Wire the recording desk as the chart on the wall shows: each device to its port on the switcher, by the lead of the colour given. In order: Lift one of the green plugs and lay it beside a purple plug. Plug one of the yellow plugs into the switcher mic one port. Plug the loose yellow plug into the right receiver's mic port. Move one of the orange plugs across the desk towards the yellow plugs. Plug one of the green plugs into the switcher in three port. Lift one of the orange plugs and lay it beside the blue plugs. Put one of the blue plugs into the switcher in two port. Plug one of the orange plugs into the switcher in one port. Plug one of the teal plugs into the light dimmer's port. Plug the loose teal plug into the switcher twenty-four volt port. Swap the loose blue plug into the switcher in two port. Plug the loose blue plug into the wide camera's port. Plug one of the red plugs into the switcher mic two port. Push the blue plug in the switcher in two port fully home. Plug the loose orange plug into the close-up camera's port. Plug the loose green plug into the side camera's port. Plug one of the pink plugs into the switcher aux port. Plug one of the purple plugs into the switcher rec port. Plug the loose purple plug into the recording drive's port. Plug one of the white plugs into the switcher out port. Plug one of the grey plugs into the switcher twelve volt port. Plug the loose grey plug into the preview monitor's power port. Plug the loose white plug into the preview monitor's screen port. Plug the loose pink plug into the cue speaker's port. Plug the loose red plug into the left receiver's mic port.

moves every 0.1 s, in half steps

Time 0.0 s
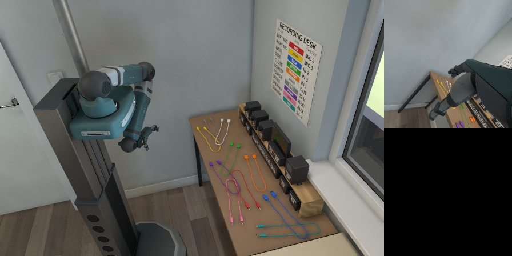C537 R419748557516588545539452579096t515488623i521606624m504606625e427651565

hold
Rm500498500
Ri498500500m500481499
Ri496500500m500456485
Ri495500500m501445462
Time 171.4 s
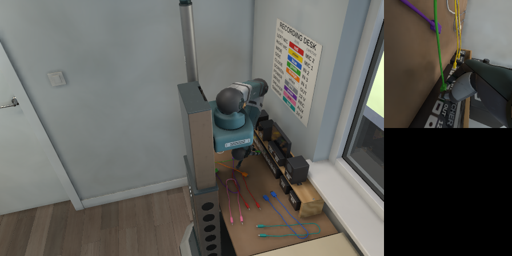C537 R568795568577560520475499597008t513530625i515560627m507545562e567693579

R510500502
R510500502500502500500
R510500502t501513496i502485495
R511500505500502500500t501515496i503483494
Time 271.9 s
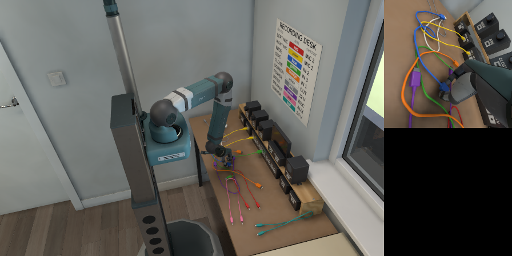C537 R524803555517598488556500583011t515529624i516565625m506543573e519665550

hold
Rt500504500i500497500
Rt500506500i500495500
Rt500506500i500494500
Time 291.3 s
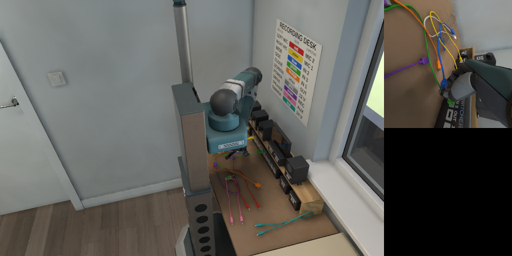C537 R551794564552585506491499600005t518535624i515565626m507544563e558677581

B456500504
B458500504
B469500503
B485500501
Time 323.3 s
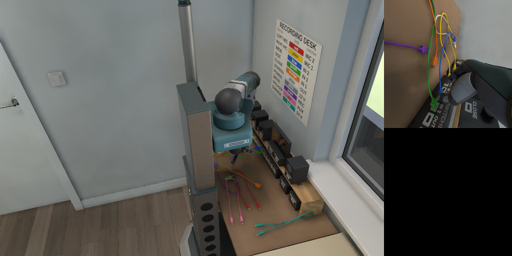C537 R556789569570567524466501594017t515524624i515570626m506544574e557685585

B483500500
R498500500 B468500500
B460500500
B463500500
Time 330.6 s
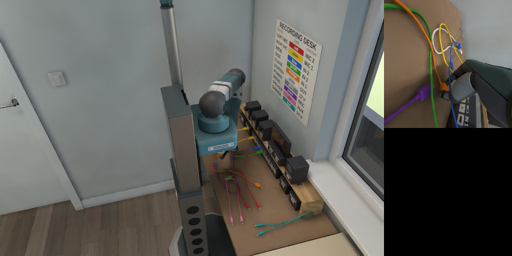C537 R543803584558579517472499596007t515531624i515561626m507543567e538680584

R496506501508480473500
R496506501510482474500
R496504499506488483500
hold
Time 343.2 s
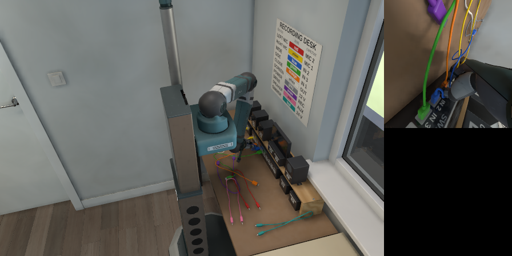C537 R567795584588542523465522591003t521537623i517565626m506545562e552681576

R523502505490492483500
R518502504497498495500
R509502506506506510500
R505502505516514520500
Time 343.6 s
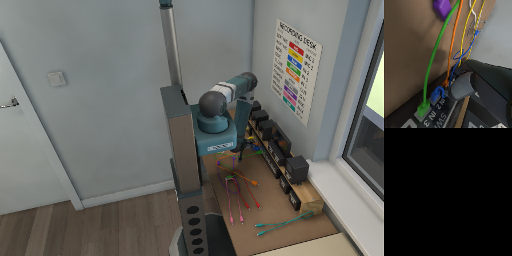C537 R568795584587543523466522591003t520538623i516566626m506545562e552681575

R501500506519516525500
R497500505519516525500
R499500506517516524500
R501500504513514522500
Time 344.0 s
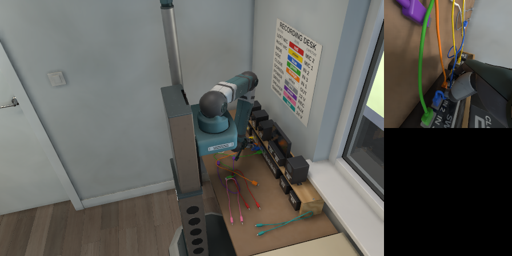C537 R567795585581555519475504597004t517535624i517564626m506545562e553680576

R501500502509508512500
R500502502
R500502502
hold
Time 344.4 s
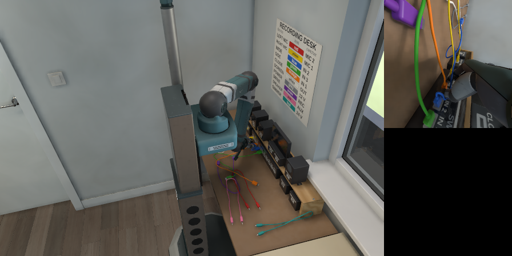C537 R567796585580557518477501597005t516535624i517563626m506545562e553680575

Rt503527488i504471487
hold
hold
hold
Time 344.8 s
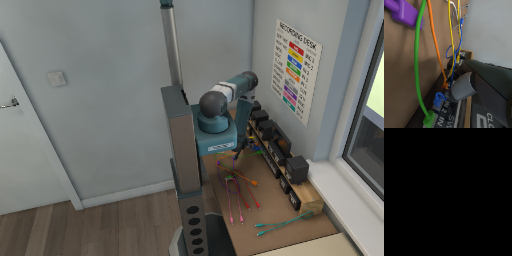C537 R567796585580557519477501597005t516535624i515563625m506545562e553680575

Rt502524490i505474489m500499501
Rt501512496i503485495m500501504
Rt500499500i501497499m500499509
Rt499496500i500501500m500499510
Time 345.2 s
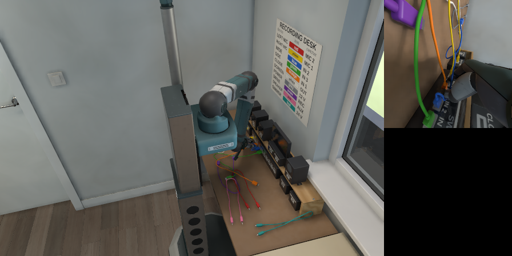C537 R567796585580557519477501597006t516533624i516564626m506544569e553680575

Rt499496500
Rt499496500m500499504
R498496500t499495501m500500502
R496488499t499494501
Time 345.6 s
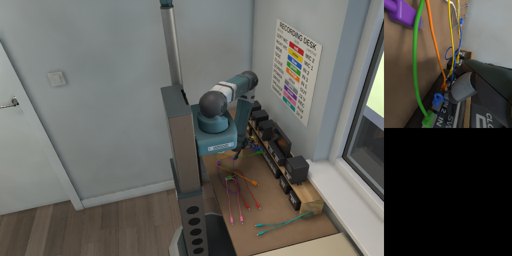C537 R567795585580557519477501597008t515531624i515565626m507543574e553679576

R488478489t499492501i500502500
R481468475t499492500
R484472474
R493486486
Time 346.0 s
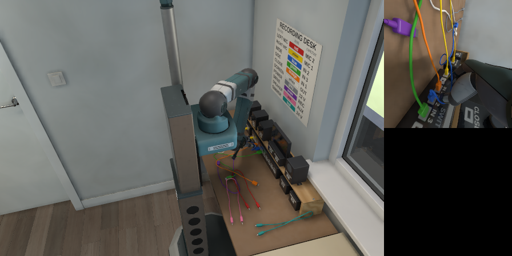C537 R564790581579558519477501597017t515524624i515566626m506544575e553676576

R501496496
Rt500499500
Rt500500501
hold
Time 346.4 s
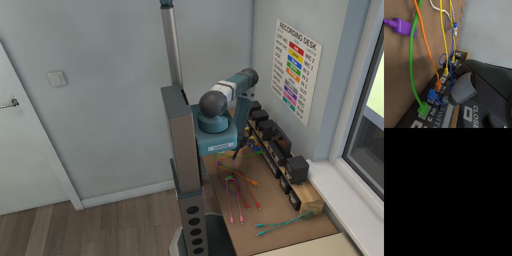C537 R564789581580557519477501597017t515524625i515566626m506544575e553676576

Rt499501500
Rt499502500
hold
Rt499501500
Rt499501500
hold
hold
hold
Rt499500499
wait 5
Rt500499501
hold
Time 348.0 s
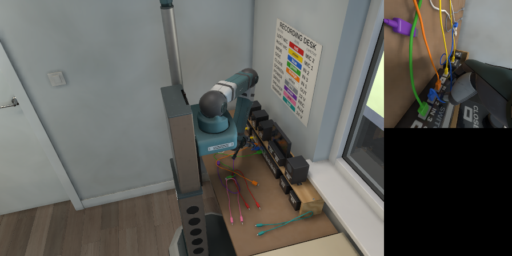C537 R564789581580557519477501597013t515527624i515567626m506544575e553676576

Rt500498501
Rt499499500
Rt499499500
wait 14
Rt499499499
hold
hold
hold
hold
Rt499500501
hold
hold
hold
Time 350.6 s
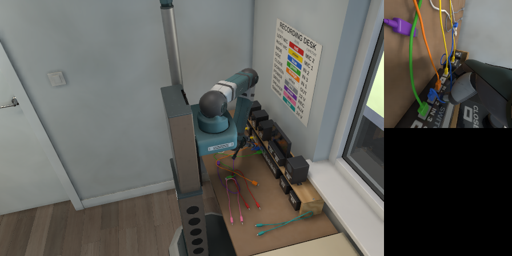C537 R564789581580557519477501597014t515527625i515567626m506544575e553676576

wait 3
R494492501
R490484500500498500500
R485478501500496500500
R485480501500496500500
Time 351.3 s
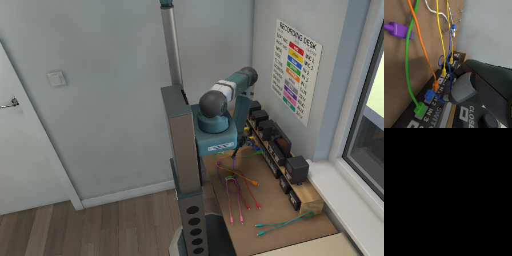C537 R562787581579558520475501597013t515527625i515567626m506544575e552674577

R485480501500496500500
R488480499500496500500
R488478499500496500500
R486480499500496500500
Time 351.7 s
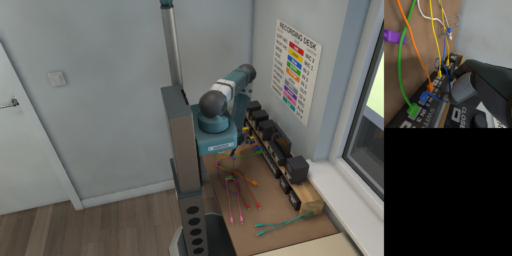C537 R559783581579558522473501596013t515527625i515567626m506544575e550670578

R485480501500496500500
R487480501500496500500
R492488500
hold
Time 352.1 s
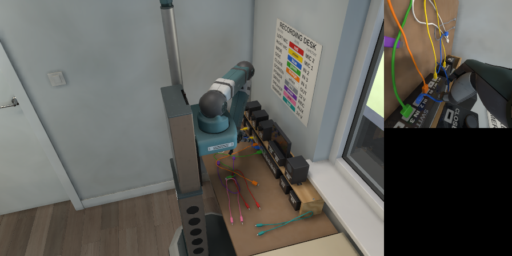C537 R557779582578558524470501595014t515527625i515567626m506544575e548668579

hold
Rt499500499
hold
hold
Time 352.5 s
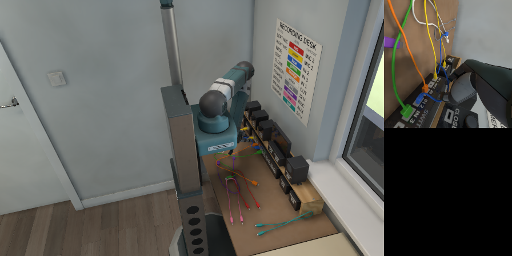C537 R557779582578558524470501595013t515527624i515567626m506544575e548668579

hold
hold
hold
hold
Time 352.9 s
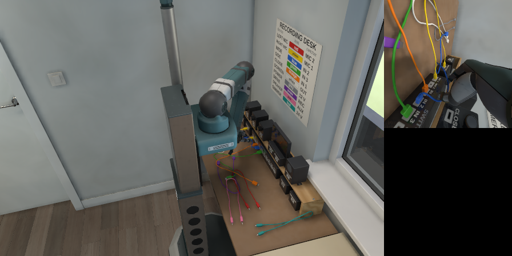C537 R557779582578558524470501595013t515527624i515567626m506544575e548668579

Rt498500501
hold
hold
hold
